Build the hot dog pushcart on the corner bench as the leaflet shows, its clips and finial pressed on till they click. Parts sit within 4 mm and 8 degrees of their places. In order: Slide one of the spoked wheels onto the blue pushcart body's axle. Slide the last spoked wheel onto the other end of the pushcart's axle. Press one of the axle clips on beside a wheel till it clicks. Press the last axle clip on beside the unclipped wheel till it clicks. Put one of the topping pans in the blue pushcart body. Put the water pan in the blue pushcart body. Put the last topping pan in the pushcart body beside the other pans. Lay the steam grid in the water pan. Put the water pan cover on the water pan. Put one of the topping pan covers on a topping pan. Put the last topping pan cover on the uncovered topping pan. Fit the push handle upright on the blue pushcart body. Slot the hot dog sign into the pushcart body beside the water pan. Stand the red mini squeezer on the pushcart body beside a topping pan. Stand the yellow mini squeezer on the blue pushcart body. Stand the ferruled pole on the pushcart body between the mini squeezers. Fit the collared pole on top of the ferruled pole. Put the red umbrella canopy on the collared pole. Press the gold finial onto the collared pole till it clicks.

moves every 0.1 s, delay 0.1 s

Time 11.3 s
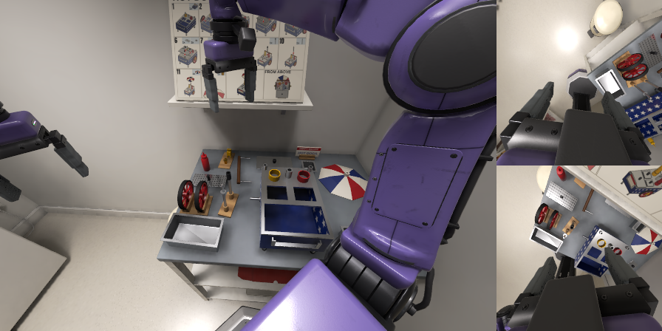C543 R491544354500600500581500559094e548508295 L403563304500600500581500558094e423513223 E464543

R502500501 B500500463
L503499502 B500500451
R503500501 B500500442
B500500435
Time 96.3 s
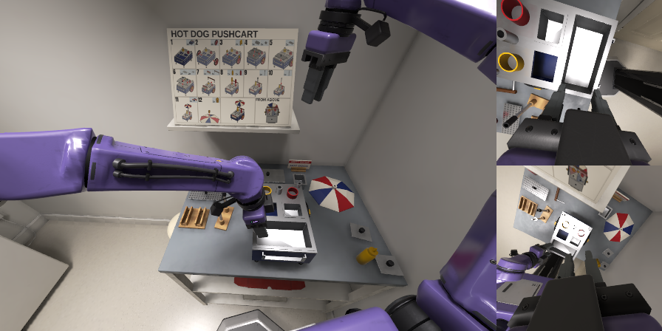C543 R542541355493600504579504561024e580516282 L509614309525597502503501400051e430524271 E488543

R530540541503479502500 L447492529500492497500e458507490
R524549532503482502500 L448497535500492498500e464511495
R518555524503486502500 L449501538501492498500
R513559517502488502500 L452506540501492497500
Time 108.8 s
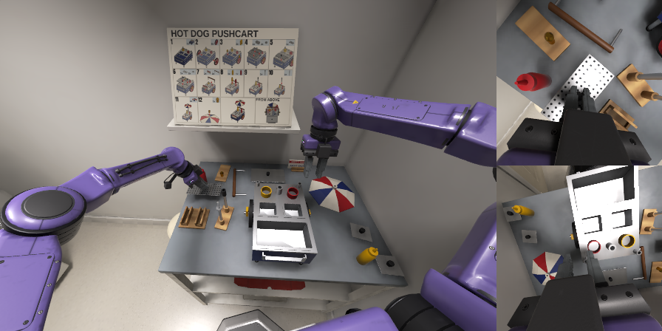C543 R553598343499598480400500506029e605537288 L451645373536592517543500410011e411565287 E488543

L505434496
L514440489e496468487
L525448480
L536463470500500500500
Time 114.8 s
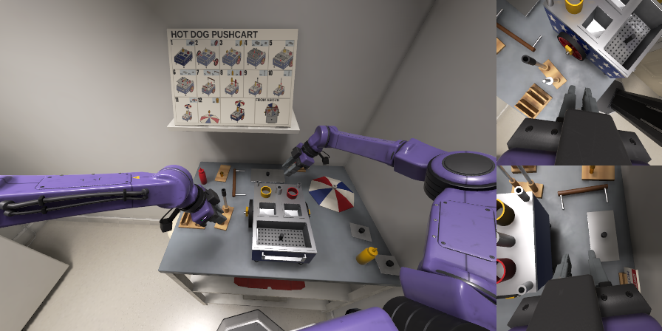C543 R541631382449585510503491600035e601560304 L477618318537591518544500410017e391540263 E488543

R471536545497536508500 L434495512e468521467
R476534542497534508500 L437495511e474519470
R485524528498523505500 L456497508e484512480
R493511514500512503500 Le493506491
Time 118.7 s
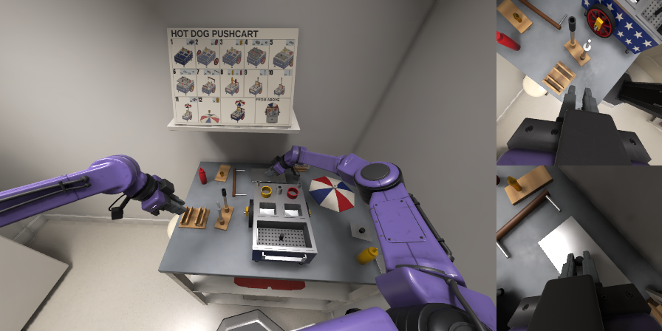C543 R527655403448581529550501587017e581578315 L448616323536591518544500410017e377549248 E488543

R512439475500469509500
R515440471501466510500
R518442469501464509500
R522447466502463508500
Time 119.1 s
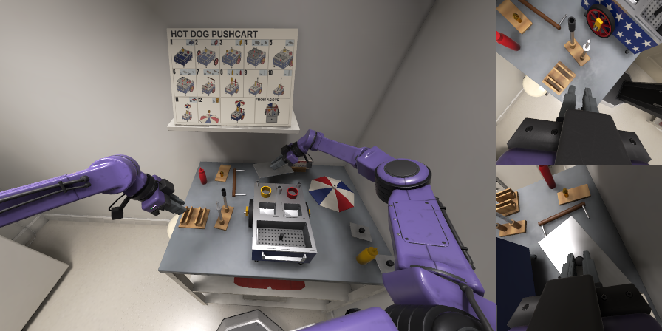C543 R532635395434574508515503599017e589572313 L448616324536591518544500410017e377549249 E488543

R525450462502463506500
R527457456502463504500
R527463452502462503500
R524471447502462502500
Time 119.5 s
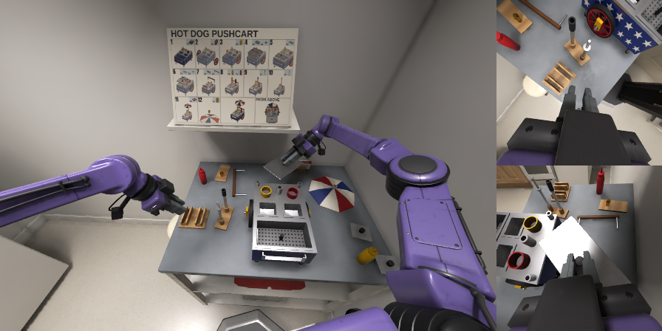C543 R541618381432570479470500595017e592567311 L448616324536591518544500410017e377549248 E488543

R522477444502462502500
R519483441503462501500
R516487441503462501500
R513490443504462501500
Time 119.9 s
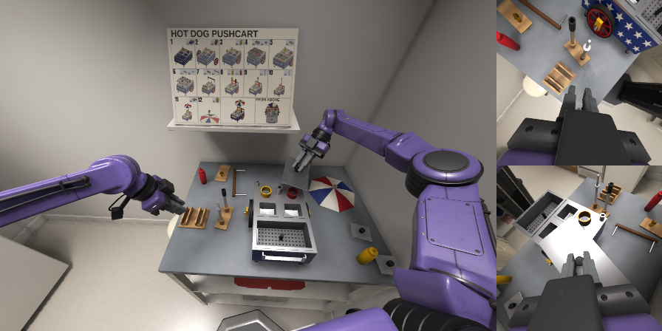C543 R548611361447571453431496572017e597561307 L448616324536591518544500410017e377549248 E488543

R511492446505462500500
R507494449506462499500e508479486
R504496452507462499500
R498498455506462499500
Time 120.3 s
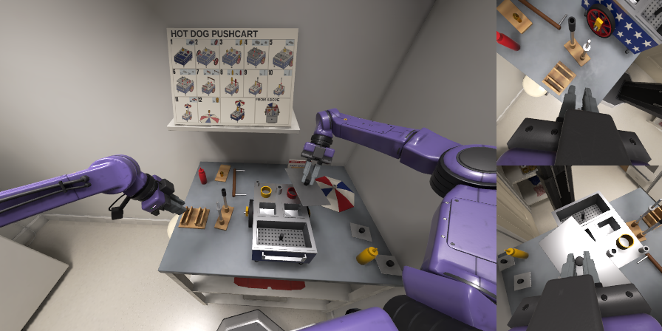C543 R552609342473575440406493533017e602554301 L448616324536592518544500410017e377549249 E488543

R492499457505463499500
R484500460503463498500
R477502462502462498500
R471504464501462499500
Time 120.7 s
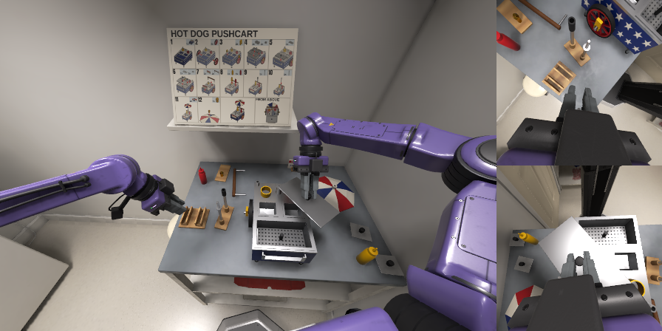C543 R548609327503579439401493487017e601548299 L448616324536592518544500410017e377549249 E488543

R468507466501463499500
R468512468501464499500
R470517471502464499500
R473521474503464499500
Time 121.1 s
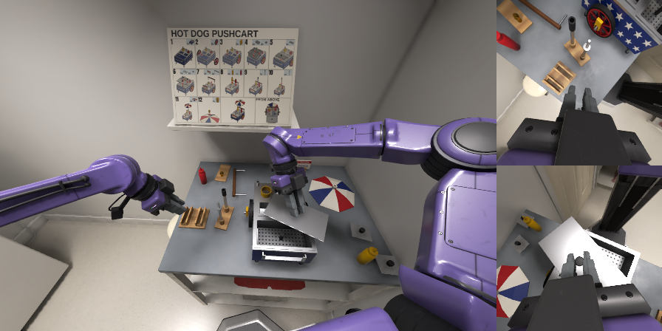C543 R537612315532580448418496443017e591543303 L448616324536592518544500410017e377549249 E488543

R477522479504466499500
R484516486503477500500
hold
R499502498500497501500
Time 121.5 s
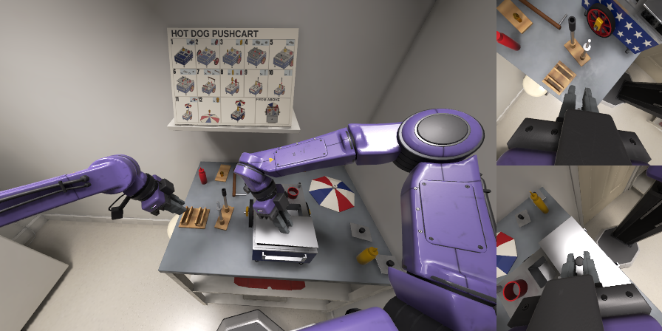C543 R530619308549581467444500417017e578541307 L448616324536591518544500410017e378549249 E488543

R501500500
hold
hold
R499502500502500500500
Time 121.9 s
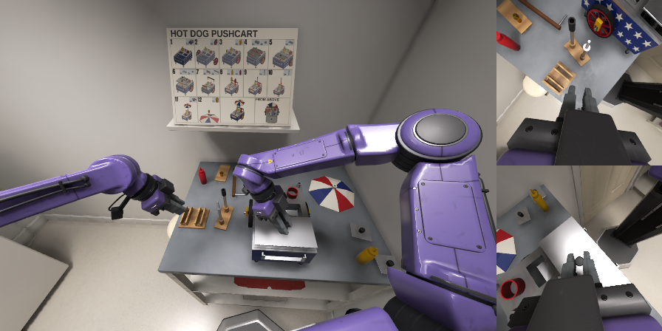C543 R529619308549581467445499416017e577541308 L448616324536592518544500410017e377549248 E488543

R499504500504500501500
R500506500505500502500
R500506500504500502500
R500505500
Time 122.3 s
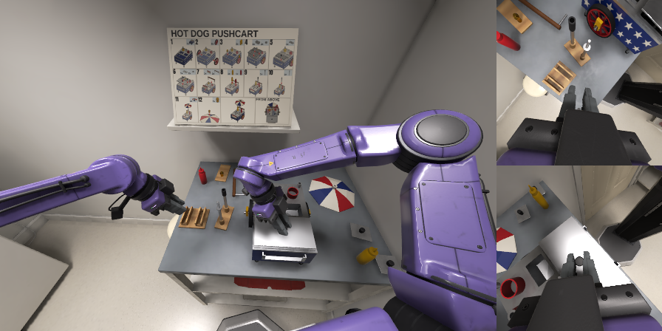C543 R529621308548583471445502416017e578542308 L448616324536591518544500410017e377549249 E488543

R500503500
R500502499
R501501498
R502500497
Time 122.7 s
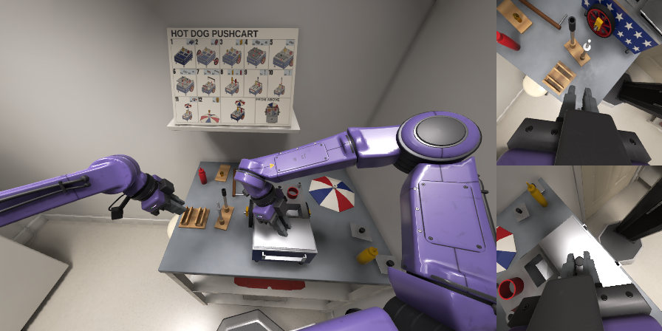C543 R529622308547584472445503416017e579542308 L448616324536591518544500410017e377549249 E488543

R502500498499500500500
R501501499498500499500
R500502500496500498500
R500503500496500498500
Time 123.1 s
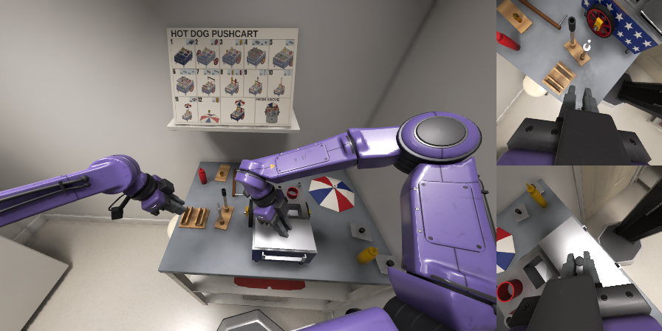C543 R530623307548583471445502416017e579543308 L448616324536591518544500410017e377549249 E488543

R499503501
R499504501
R499503501
hold
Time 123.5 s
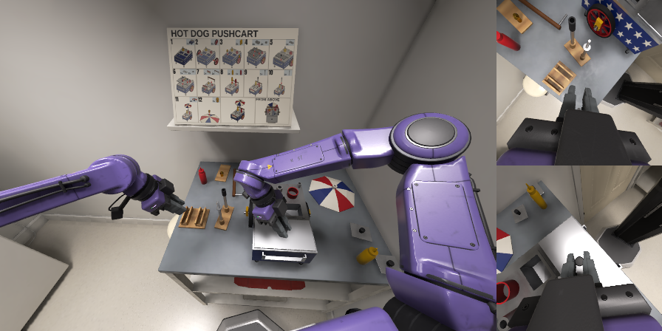C543 R529624307549581468445500416017e577544309 L448616324536591518544500410017e377549249 E488543

hold
R500501500499500500510
R500501500499500500506
hold
hold
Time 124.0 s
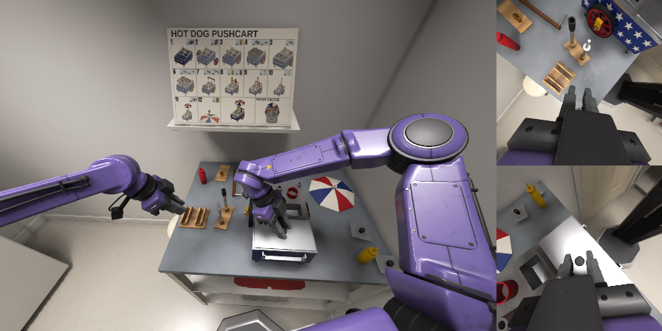C543 R529624308549581468445500416025e577544309 L448616324536591518544500410017e377549249 E488543

R499496500
R494483502
R487468503
R475458500
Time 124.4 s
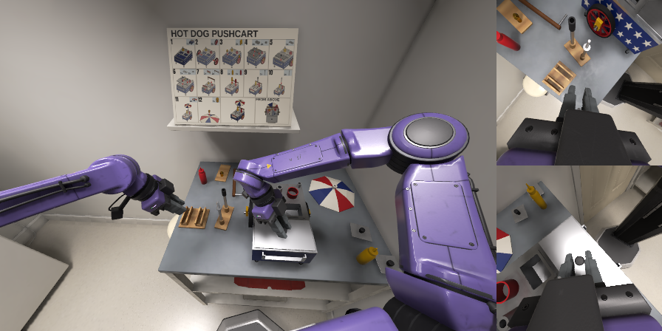C543 R529623308549581467445499416023e576543309 L448616324536591518544500410017e377549249 E488543

R465455496
R458455492
R456454490
R456455490
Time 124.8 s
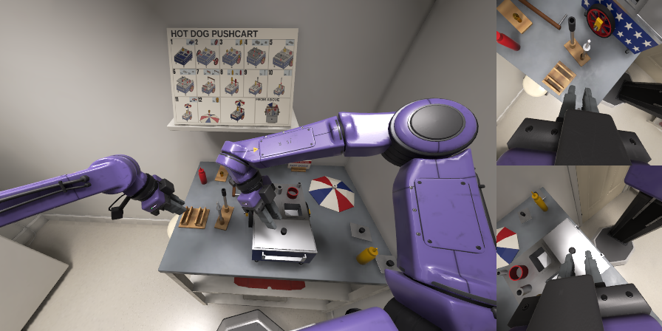C543 R518607307549581468445500416023e568536306 L448616324536592518544500410017e377549249 E488543

R459458490
R473472493
R487487496
hold
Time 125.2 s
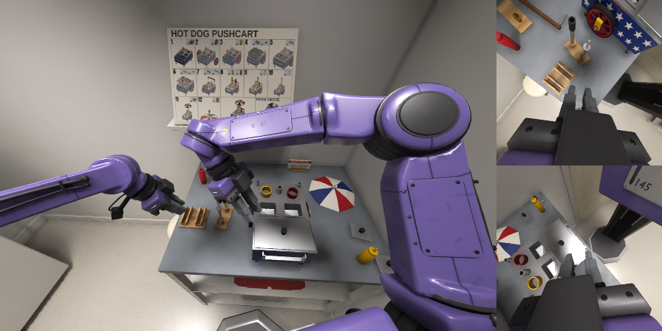C543 R504593304549581468445500416023e556530302 L448616324536591518544500410017e378549249 E488543

hold
hold
hold
hold
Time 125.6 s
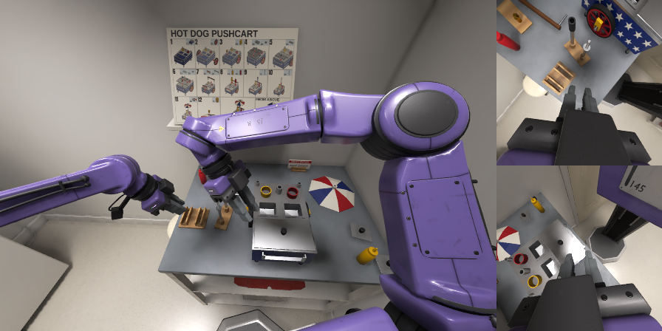C543 R503592304549581467445499416023e555529302 L448616323536592518544500410017e377549248 E488543

B500500497
B500500490
B500500480
B500500469
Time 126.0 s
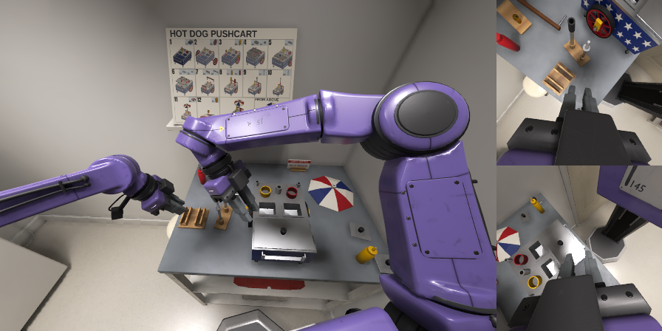C543 R503592304549581468445500416023e556529302 L448616324536591518544500410017e378549249 E488543

R502500501 L502500500 B500500460
B500500451
B500500444
L501499501 B500500437
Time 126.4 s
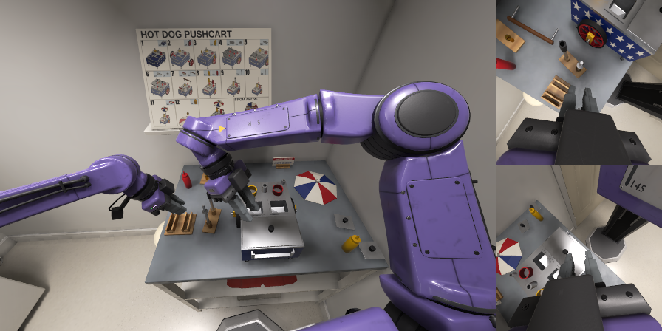C543 R503592304549581468445500416023e556529302 L448616324536591518544500410017e378549249 E488543

B500500431
B500500426
L501500500 B500500422
R501500499500501500500 B500500420
